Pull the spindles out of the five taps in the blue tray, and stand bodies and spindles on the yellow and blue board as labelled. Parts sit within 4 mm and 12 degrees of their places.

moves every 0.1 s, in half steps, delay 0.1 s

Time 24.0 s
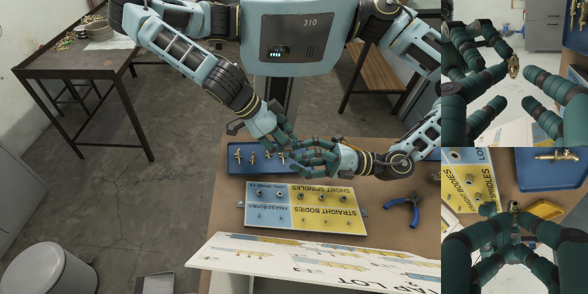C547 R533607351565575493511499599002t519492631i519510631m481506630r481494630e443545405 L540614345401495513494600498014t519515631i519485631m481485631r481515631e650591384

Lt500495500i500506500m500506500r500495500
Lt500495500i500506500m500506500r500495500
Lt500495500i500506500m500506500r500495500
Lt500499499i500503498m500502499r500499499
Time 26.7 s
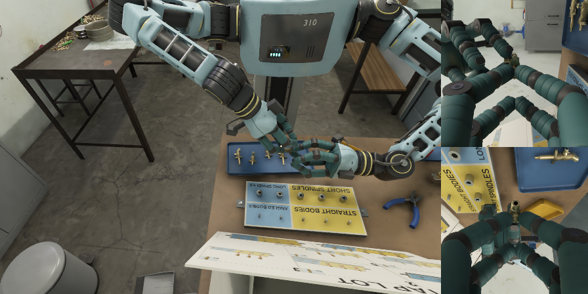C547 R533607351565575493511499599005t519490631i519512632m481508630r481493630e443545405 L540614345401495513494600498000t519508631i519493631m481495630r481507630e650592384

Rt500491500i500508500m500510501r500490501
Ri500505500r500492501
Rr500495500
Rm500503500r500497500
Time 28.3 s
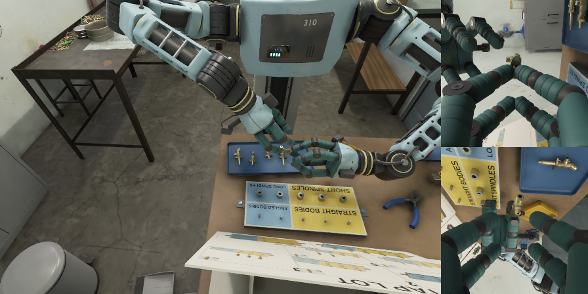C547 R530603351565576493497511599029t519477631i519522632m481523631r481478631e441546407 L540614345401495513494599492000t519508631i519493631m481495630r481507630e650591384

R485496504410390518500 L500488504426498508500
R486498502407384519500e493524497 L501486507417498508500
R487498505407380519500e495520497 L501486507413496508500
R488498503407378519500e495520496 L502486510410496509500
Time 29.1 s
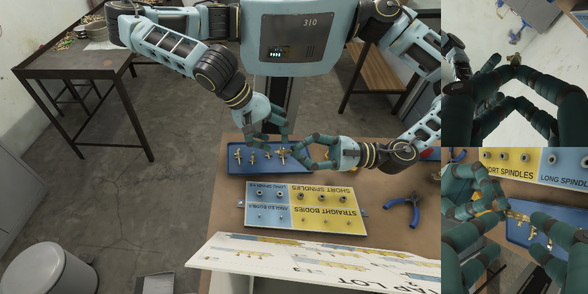C547 R525602352557582494418557489030t519477631i519523632m481523631r481477631e438553407 L540610347401499513489557418000t519508631i519493631m481495630r481507630e652594387

R488498503415372518500e497518497 L501492516414496509500i500516492
R489500504419372518500e502516492 L502494514423496509500
R490502502424376517500 L500496513438498506500
R497510503436394514500 L500496509456498504500
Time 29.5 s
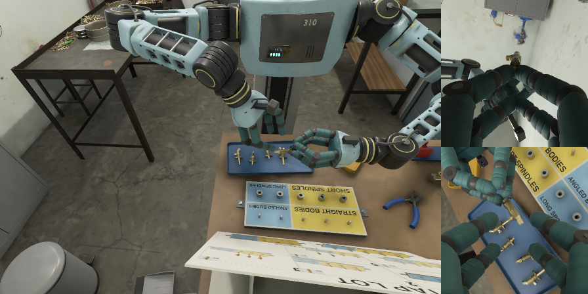C547 R523602352553585494448528419030t519477631i519523632m481523631r481477631e437556407 L540609349401500511489515402000t519508631i519493631m481495630r481507630e654596390

R504520500451420510500
R513526501471450506500 L500498504488500501500
R515528500483474503500
R513522501
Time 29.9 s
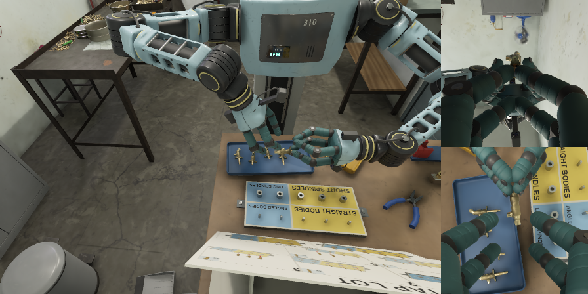C547 R524606352551586495486502401030t519477631i519523632m481523631r481477631e438558405 L540609350401501511489500401000t519508631i519493631m481495630r481507630e654597391

R508514502497496501500
hold
hold
hold
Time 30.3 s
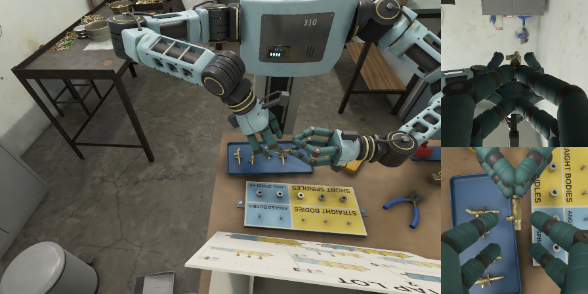C547 R525608352550586495489500401030t519477631i519523632m481523631r481477631e439559404 L540609350401500511489500401000t519508631i519493631m481495630r481507630e654597391

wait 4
R501498503
hold
hold
R504510500497496497500
R508520497494494493500
R513530495493492490500
R515532496493492490500
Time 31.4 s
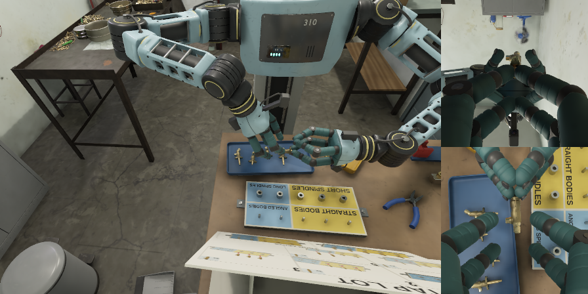C547 R526610351552585494491499400030t519477631i519523632m481523631r481477631e439560404 L540609350401500511489500401000t519508631i519493631m481495630r481507630e654597391

R516530499494494493500
R515524500
R511516501
hold
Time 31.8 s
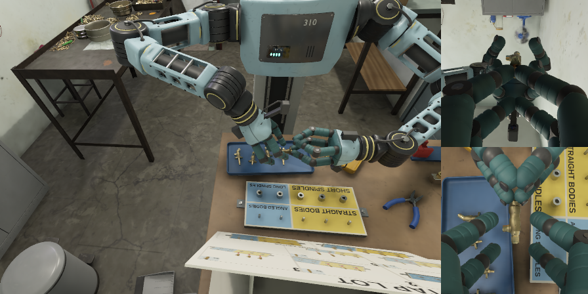C547 R529614351555583494494497400030t519477631i519523632m481523631r481477631e439563403 L540609350401500511489500401000t519508631i519493631m481495630r481507630e654597391

hold
Rt500505500i500494500m500495500r500505500
hold
Rt500505500i500494500m500495500
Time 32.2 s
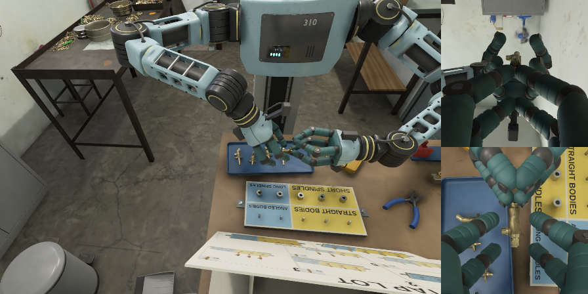C547 R529615350556583494494496400026t519479631i519521632m481521631r481479631e439564402 L540609350401500511489500401000t519508631i519493631m481495630r481507630e654597391

Rt500505500i500494500m500495500r500505500
Rt500505500i500494500m500495500r500505500
Rt500505500i500494500m500495500
Rt500505500i500494500m500495500r500505500
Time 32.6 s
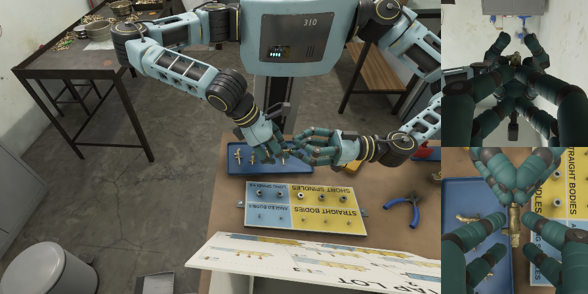C547 R529615351556583494494496400012t519485631i519514632m481516631r481485631e439564402 L540609350401500511489500401000t519508631i519493631m481495630r481507630e654597391

Rt500505500i500494499m500495500r500505500
Rt500501500i500499499m500495500r500505500
Rt500500499m500495500r500505500
Rm500495500r500505500
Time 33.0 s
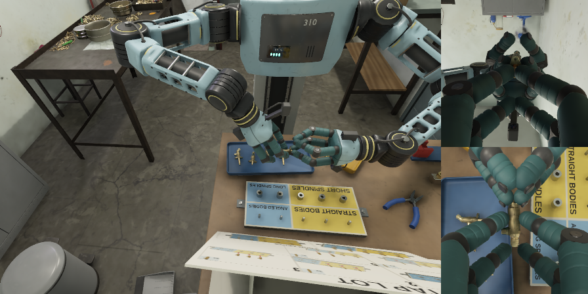C547 R529615351556583494494496400009t519487632i519512632m481510631r481490631e439564402 L540609350401500511489500401000t519508631i519493631m481495630r481507630e654597391

Rm500495500r500505500
Rt500501499i500497499m500499499r500501499
Rt500510496i500484493m500487493r500513493
Rt500519491i500471484m500474483r500525483 Lt500492497i500517491
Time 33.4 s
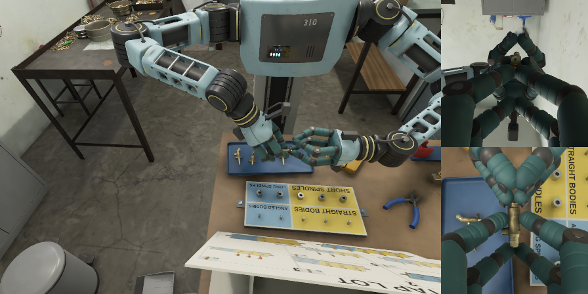C547 R529615351556583494494496400009t519487631i519512631m481507631r481493631e439564402 L540609350401500511489500401000t519508631i519493631m481495630r481507630e654597391

Rt500524487i500465476m500467476r500532476
Rm500469477r500531477
hold
hold
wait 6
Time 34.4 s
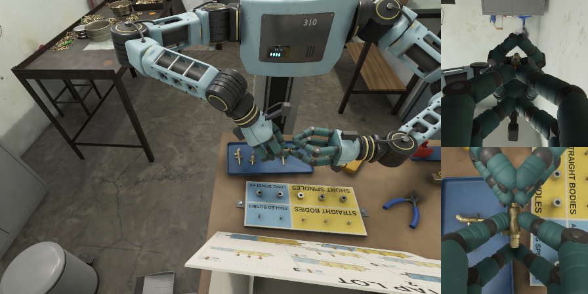C547 R529615351556583494494496400005t519489630i519510631m481505630r481495629e439564402 L540609350401500511489500401000t519508631i519493631m481495630r481507630e654597391

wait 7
Lt500495498i500508496m500507497r500493497
Lt500500501i500500501m500501500r500501500
Lt500502500i500498500m500498500r500502500
Lt500504500i500496500m500496500r500504500
Lt500507499i500493499m500492500r500505500
Lm500492500r500505500
Lt500503500r500504500
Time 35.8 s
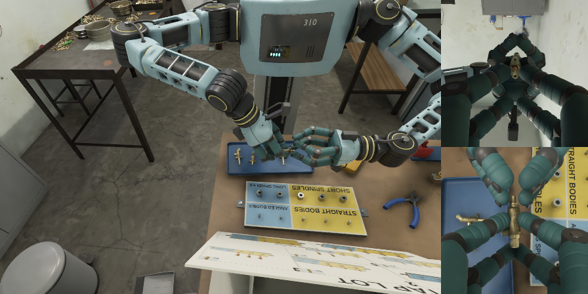C547 R529615351556583494494496400005t519489630i519510631m481505630r481495629e439564402 L540609350401500511489500401010t519513631i519488631m481490631r481511631e654597391

hold
Li500499500r500502500
Li500501500
Li500501500
hold
L506500501
L515498500
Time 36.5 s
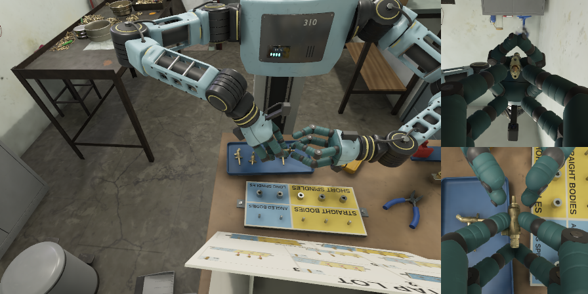C547 R529615351556583494494496400005t519489630i519510631m481505630r481495629e439564402 L540609350401500511489500401014t519515631i519485631m481485631r481515631e654597391

L524498500
L532498502
L530498501
hold
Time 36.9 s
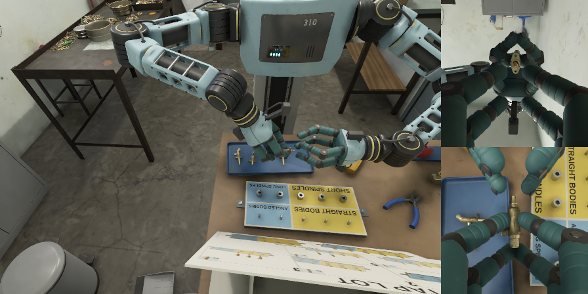C547 R529615351556583494494496400005t519489630i519510631m481505630r481495629e439564402 L544609349401500511489500401014t519515631i519485631m481485631r481515631e656596392

hold
Rt500521489i500465476
hold
hold
R490504498 L497488501493496486500t500495500i500505500m500504500r500496500
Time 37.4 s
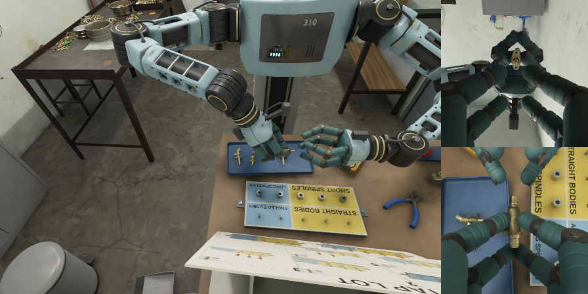C547 R529615350556583494494496400005t519489630i519510631m481505630r481495629e439564402 L546609349401500511489500401014t519515631i519485631m481485631r481515631e657596393

R478508490500504500500 L494476499485490471500
R459518479500508500500e490506511 L479472488474482446500t500495500i500505500m500504500
R444524469497510501500e485508517 L463478476465478424500t500495500i500505500m500504500r500496500
R432530462497514501500e485512517 L441494461457476407500t500495500i500505500m500504500r500496500e447328420
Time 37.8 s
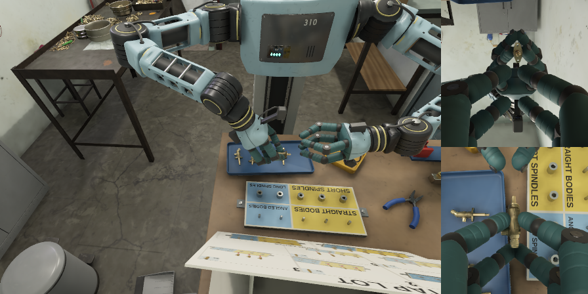C547 R526617348555583493492497400005t519489630i519510631m481505630r481495629e438564403 L544607348402519505494494400004t519510631i519490631m481489631r481512631e659590392

R425534457497514501500e485512517 L426512446453476397500t500495500i500505500m500504500e395302403
R424536456499516502500 L418528435452476390500i500504500m500504500r500496500e339298405
R425538457499516502500 L418538429452478385500m500504501r500496501e289314422
R436546462498516504500 L424552440455480382500m500503500r500496500
